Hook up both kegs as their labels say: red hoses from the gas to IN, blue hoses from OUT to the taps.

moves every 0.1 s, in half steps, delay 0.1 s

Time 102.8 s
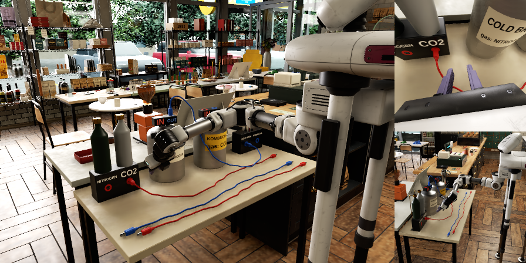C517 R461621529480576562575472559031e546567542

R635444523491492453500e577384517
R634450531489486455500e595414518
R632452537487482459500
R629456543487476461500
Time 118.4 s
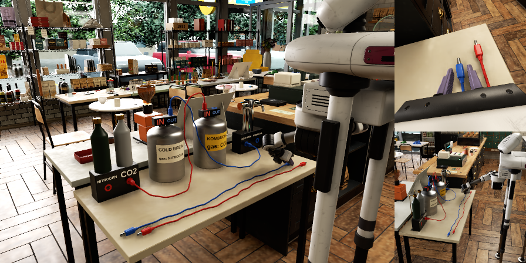C517 R619652601561564547561500421027e650579526

hold
hold
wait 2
R496488500500498500500
R494476502498494502500
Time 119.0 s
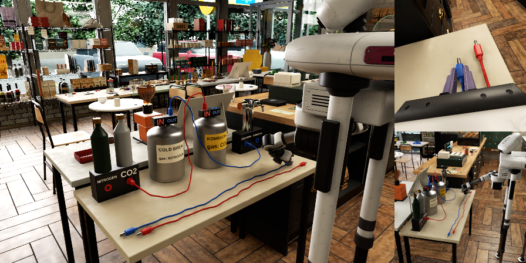C517 R619651601561564547561500421015e650578526

R493460510498480504500
R493452520496464506500
R494454534493446508500
R495464544491434509500
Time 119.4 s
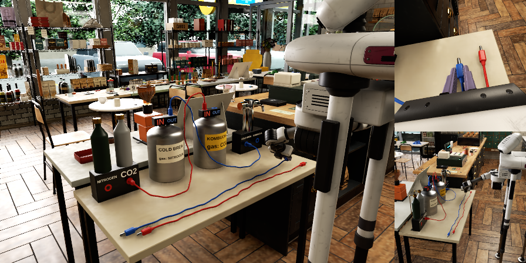C517 R617643604549567555575500433015e655570520

R499476550489428507500e535448450
R497482552488428505500e520446465
R494488554486428501500
R492496558486428497500
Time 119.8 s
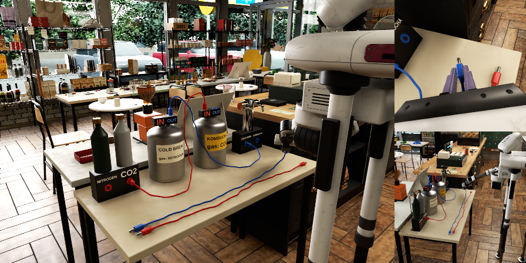C517 R616638614515574565597500477015e660559513

R488502563489430491500
R482506567495434490500e455468547
R473508570505442492500e463500544
R469508570512450499500e484550531
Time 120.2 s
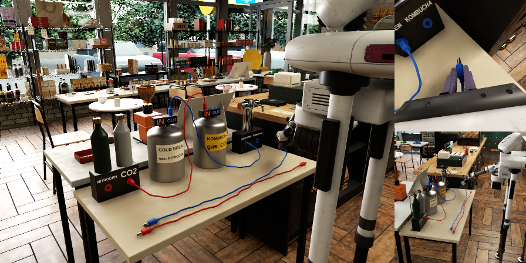C517 R613639628488578561597494525016e653553520

R461510570516454505500e501610520
R455508571517458517500e499652514
R456506565516464523500
R465504546513476519500
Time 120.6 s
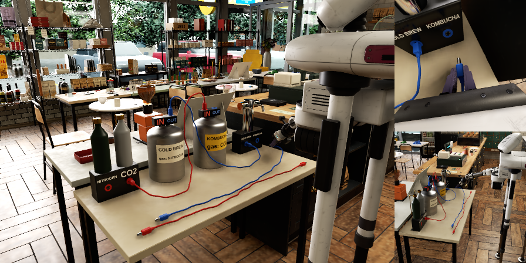C517 R605640643463570561584497554016e651579525

R478502527507486511500
R489500511
hold
hold
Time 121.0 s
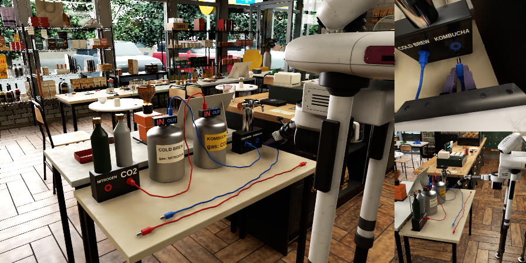C517 R601640648453564561579500561016e648587526

R489498509
R481498521
R476498524
R483500521
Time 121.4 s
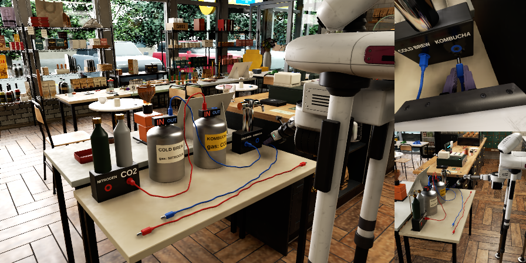C517 R598640651453564561579500561016e644587530

R483498519
R485500519
R485500521
R485500519
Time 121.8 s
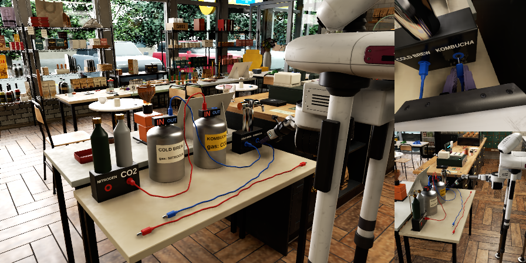C517 R595640655453564561579500561016e640587533

R487500513502500502500
R487500513
hold
hold
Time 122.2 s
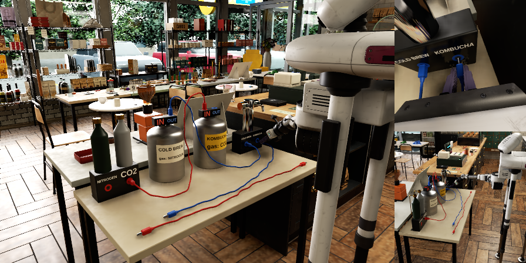C517 R595640656453565560579501561015e639587534

R496500504
R502498496
R502496494502500500500
R500496498
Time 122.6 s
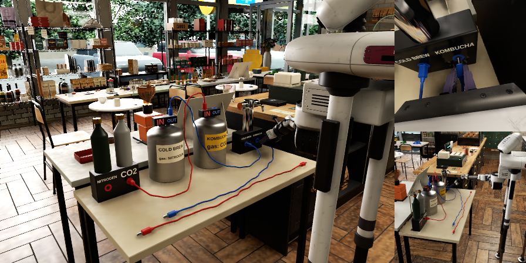C517 R595640655453564561579500561015e640587533

R498496504
R493500510
R491500511
R491500509
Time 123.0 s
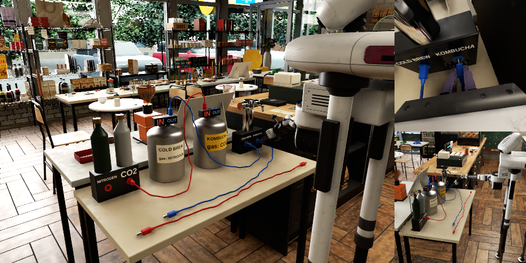C517 R594639656453564561579500561015e639587533

R493500508
hold
hold
R489500513504502502500
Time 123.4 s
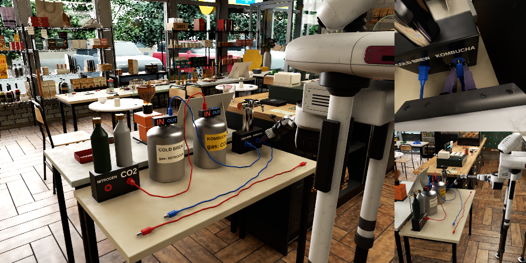C517 R594639657453565560579500561015e638587534

R480502523
R478502527
R476504526
R478502529510500507500
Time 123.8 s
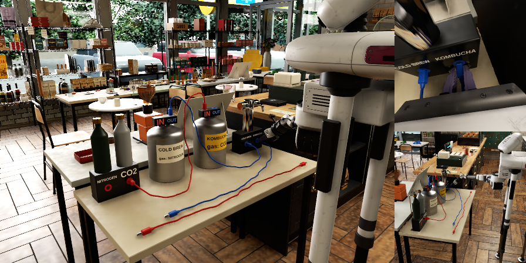C517 R592639659453564560579501561016e635588536

R482500525515500511500
R482500525515502509500
hold
hold
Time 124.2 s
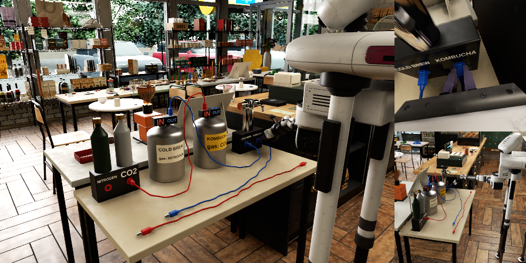C517 R592639659451561563579501561015e636590535

R478500529506500502500
R476502530502500500500
R482502523500502498500
R491500513502502498500
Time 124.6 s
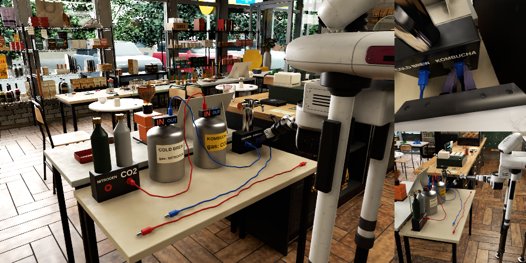C517 R592639659452563561579501561016e635589536

R498500504500502496500
R504498496498500496500
R504500494498500496500
hold
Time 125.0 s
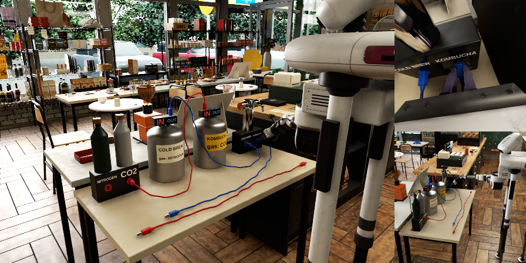C517 R592639659453564561579500561015e636587536

hold
R502500494498498500516
hold
R504500494
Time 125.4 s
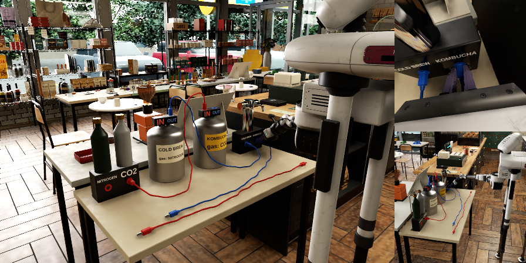C517 R592639659453564561579500561021e636588536

hold
R500498498
R505494492
R509486479500498500500
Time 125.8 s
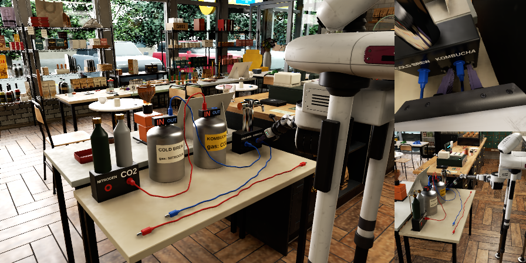C517 R593639658453564560579500561031e637587535

R513472451500492500500
R509464420500484500500
R491462393502472500500
R468468376502460502500
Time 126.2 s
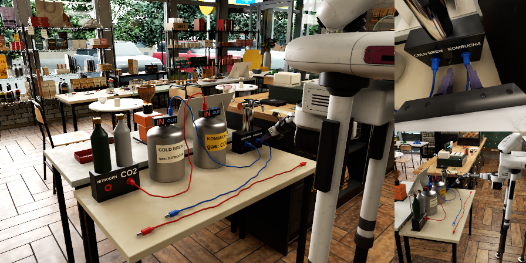C517 R594632643447564555572500569031e650583525

R449476366502452502500
R439482366502450502500
R431488367504450502500
R425492369506452500500
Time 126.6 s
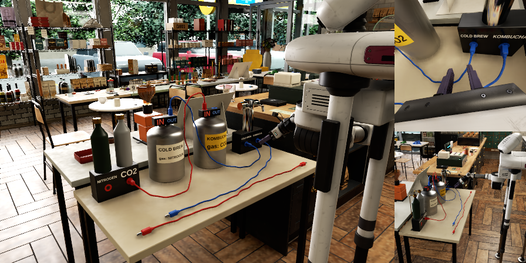C517 R582629616431563536545498589031e659587513

R420494370508454501500
R418496374510456499500
R416500376512458499500
R412504378512460499500
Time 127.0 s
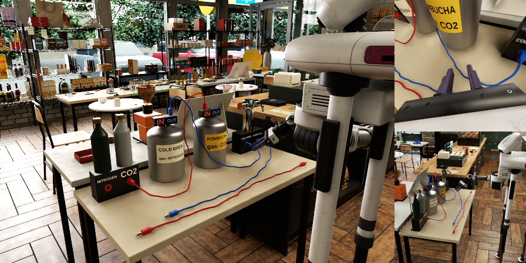C517 R565628590424562518516491598031e663590507

R408506380514464499500e500504496
R406508383516466499500e496500506
R405510385516468499500e491502513
R403510387516470501500e484500525
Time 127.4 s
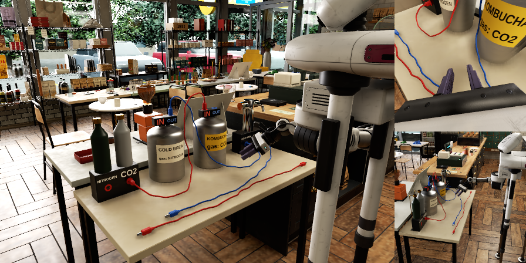C517 R545630565422562506491480598031e662590508

R403510389514472501500e478496537
R403512391512474501500
R401512391506474500500
R399510391502474500500
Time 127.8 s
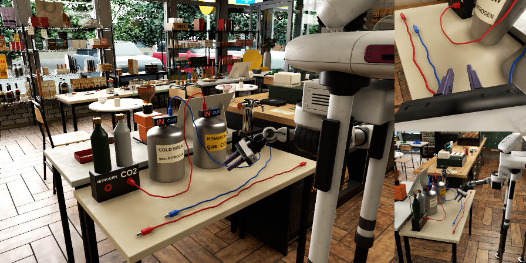C517 R524633543421562496473472592031e655589518

R397510393498476498500
R397512393494478498500
R399512395488478495500
R399512395482478493500
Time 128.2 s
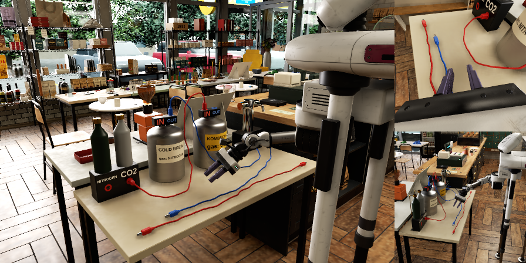C517 R502635521425563480457477587031e636591535

R399514397479480491500
R400518399477482488500
R412526410481484487500
R427534427485486487500e389532519
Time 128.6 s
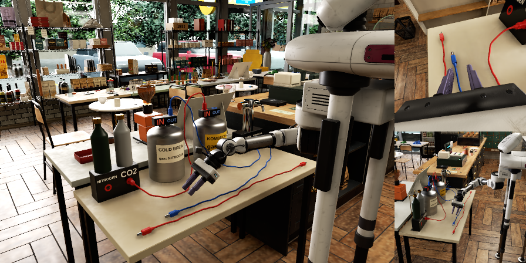C517 R481639500434564461444494583031e607596546

R453532453491492491500
R476526476494496496500
R491514491498500500500
hold
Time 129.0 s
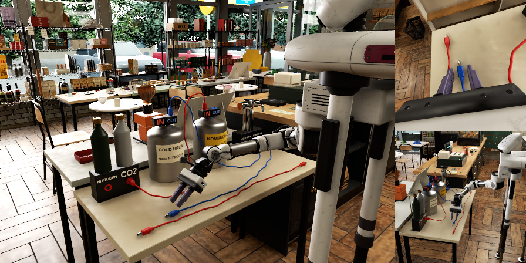C517 R474645494438564455441500581031e596601547

hold
hold
hold
R500510498
R498520496
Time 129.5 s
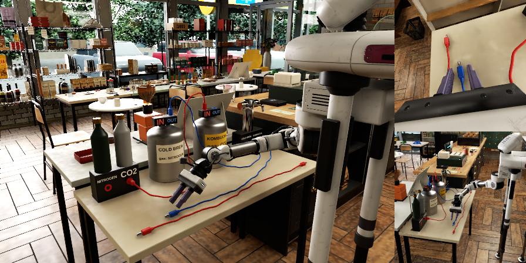C517 R474645494438564455441500581031e596601546

R497532492
R495536492
R494530494
R494520496
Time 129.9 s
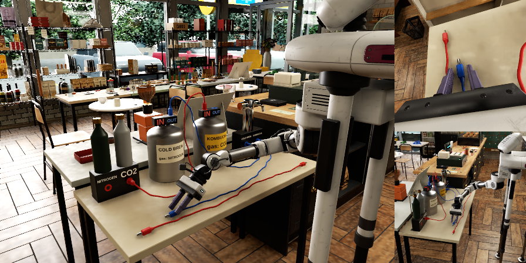C517 R473652492438564455441500581031e595604545

hold
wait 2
R500500500500500500468
hold
hold
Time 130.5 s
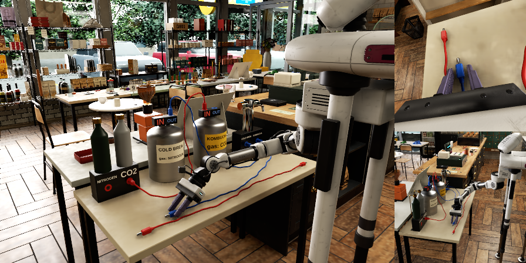C517 R473653492438564455441500581031e594605545

hold
hold
hold
hold
